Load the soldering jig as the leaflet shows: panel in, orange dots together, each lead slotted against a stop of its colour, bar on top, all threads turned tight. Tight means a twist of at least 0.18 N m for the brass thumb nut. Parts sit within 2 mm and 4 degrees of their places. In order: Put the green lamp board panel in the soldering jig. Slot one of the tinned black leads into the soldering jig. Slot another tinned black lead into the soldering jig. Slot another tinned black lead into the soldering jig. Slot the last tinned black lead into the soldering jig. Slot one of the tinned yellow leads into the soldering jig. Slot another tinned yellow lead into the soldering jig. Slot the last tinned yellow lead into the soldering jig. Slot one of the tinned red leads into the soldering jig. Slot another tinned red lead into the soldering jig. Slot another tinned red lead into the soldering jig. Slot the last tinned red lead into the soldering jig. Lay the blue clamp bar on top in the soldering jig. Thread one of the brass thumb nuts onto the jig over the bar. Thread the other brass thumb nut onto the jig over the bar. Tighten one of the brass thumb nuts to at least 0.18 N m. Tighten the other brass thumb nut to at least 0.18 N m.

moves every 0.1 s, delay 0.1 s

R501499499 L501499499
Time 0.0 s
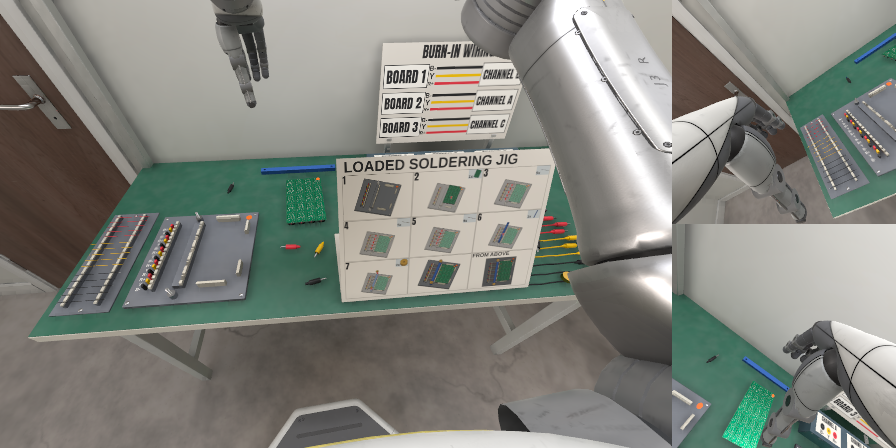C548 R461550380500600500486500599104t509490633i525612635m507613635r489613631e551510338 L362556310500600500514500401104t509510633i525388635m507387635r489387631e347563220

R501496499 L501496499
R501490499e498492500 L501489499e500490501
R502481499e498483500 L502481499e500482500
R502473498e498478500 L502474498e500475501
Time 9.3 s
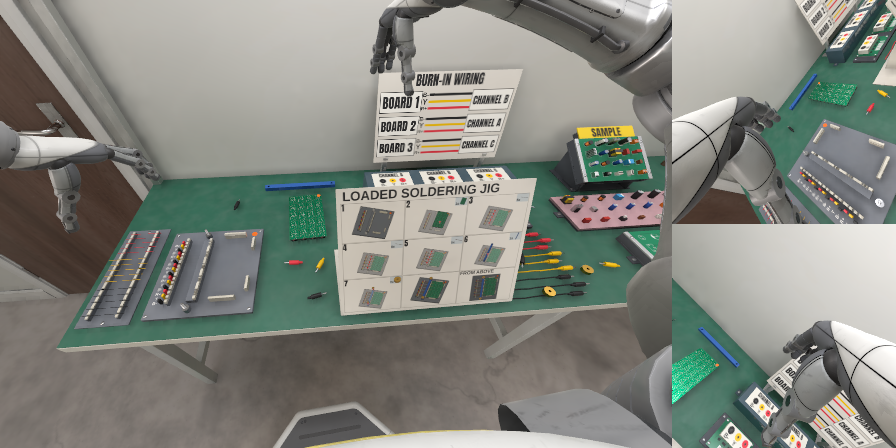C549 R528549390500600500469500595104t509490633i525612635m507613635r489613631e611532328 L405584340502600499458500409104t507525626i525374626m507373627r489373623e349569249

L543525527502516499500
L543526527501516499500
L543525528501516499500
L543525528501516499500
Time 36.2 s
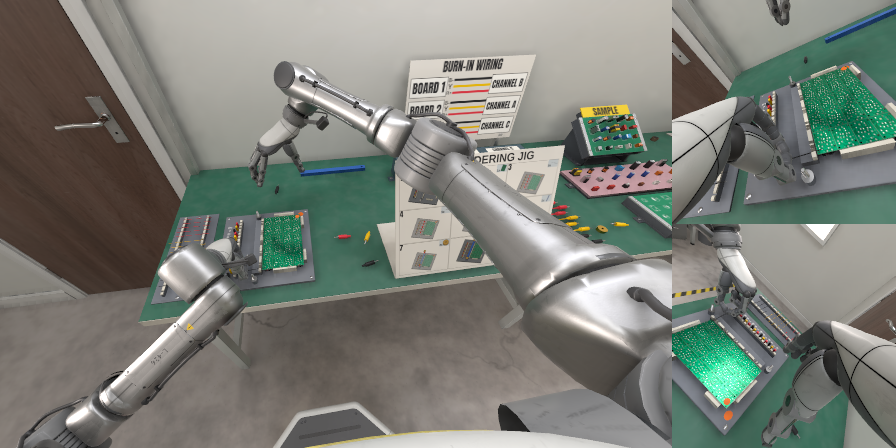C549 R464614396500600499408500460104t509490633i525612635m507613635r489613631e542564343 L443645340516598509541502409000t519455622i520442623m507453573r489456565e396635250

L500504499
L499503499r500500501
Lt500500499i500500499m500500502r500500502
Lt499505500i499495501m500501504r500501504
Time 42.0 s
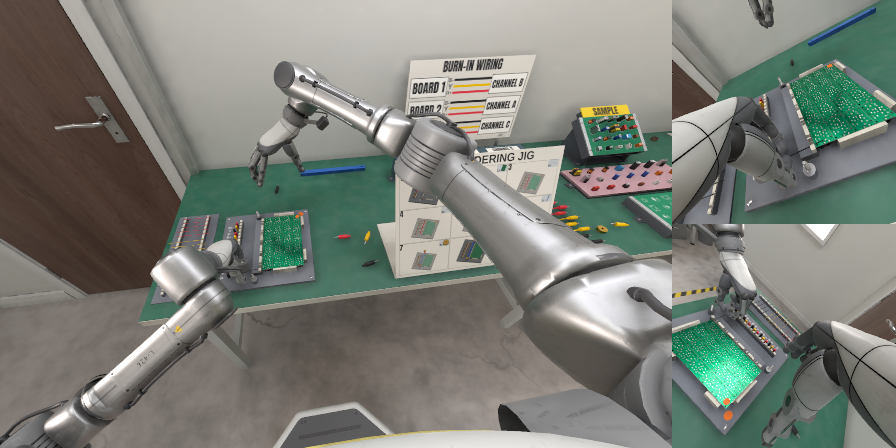C549 R464614396500600499408500460104t509490633i525612635m506613635r489613631e542564343 L442645340515599507526503403000t518460622i519438624m507453580r489456571e390632248

L459493491504502502500
L448498488505503503500
L445499488505503503500e464473456
L445500488505503503500e467470456
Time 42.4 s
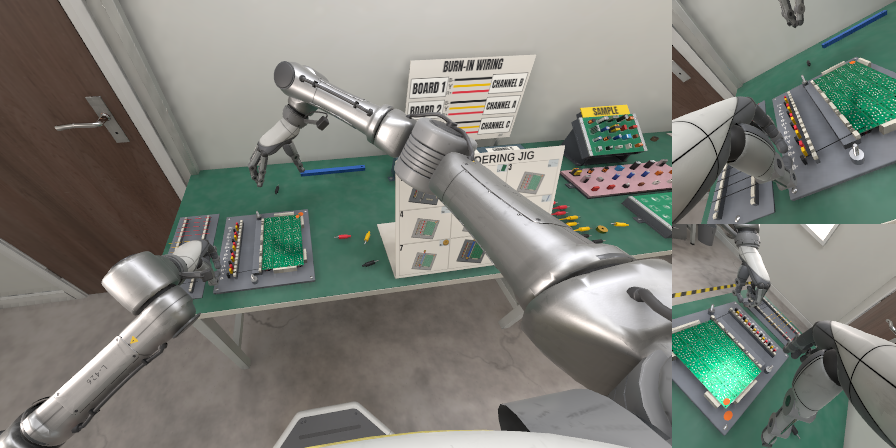C549 R464614396500600499408500460104t509490633i525612635m506613635r489613631e543564344 L425642337513598512522509403000t518460622i519438624m507453580r489456571e380626238

L448500489505503502500
L458502490504502502500
L468505492504502502500
L482511495
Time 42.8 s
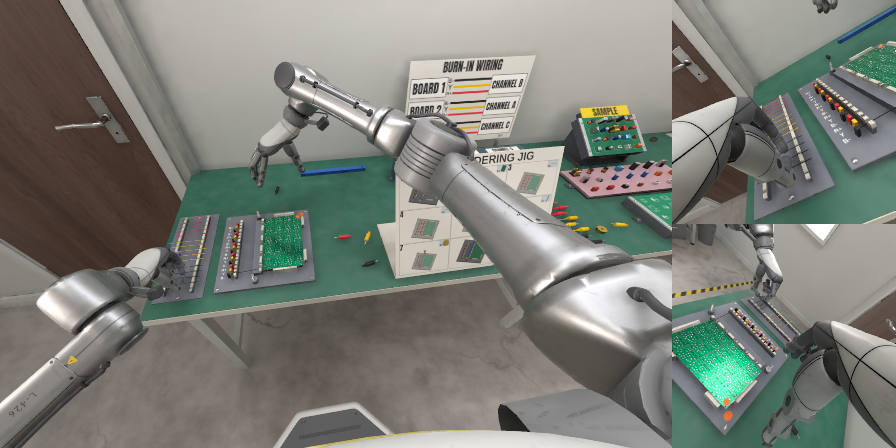C548 R464614396500600499408500460104t509490633i525612635m507613635r489613631e543564344 L405643333511598518518516403000t518460622i519438624m507453580r489456571e368614221

L491514498
L498515499
L500514499
L502509499
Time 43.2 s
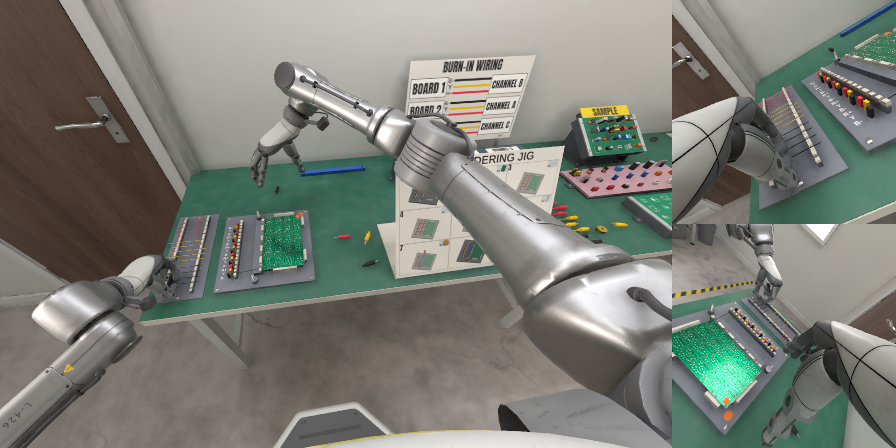C549 R464614396500600499408500460104t509490633i525612635m507613635r489613631e543564344 L401649332510598519517517403000t518460622i519438624m507453580r489456571e368614216

hold
hold
Lt500499500i499500501
Lt501495500i500503501
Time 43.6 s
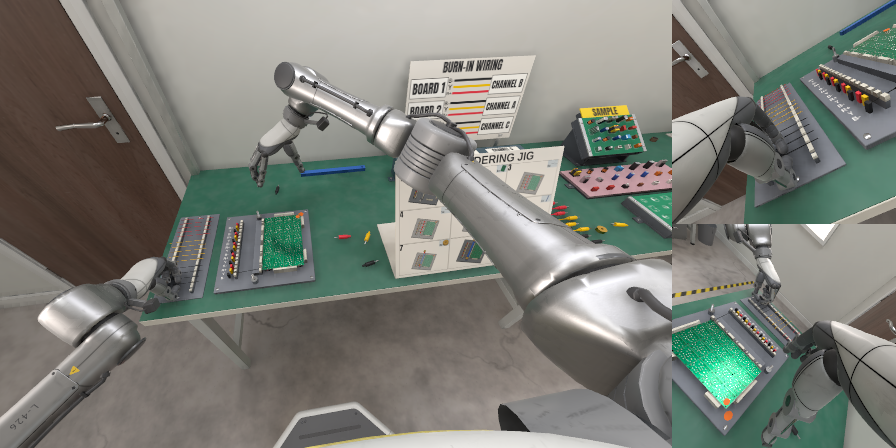C548 R464614396500600499408500460104t509490633i525612635m506613635r489613631e542564344 L401651332510598519517518403000t518460622i519439623m507453580r489456571e369615215

Li500503501
Lt501495500i501504500
Lt500496498i501504498
Lt502486493i503513492m500500497r500500498
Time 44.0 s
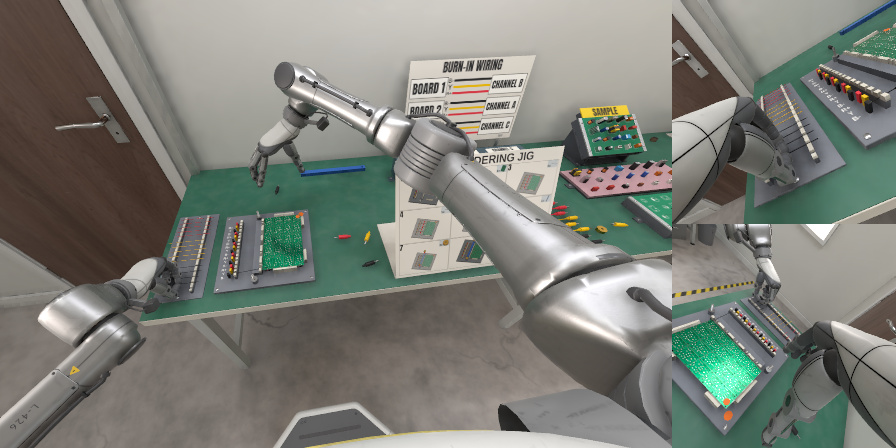C548 R464614396500600499408500460104t509490633i525612635m507613635r489613631e542564344 L401651332510598519517518403000t519456623i520442624m507453580r489456571e370615215

Lt503477487i505521484r500500497
Lt503476487i505522484m500500496r500500497
Lt502480490i504518488m500500497r500500497
L501500500t501484493i503515491m500500497r500500497
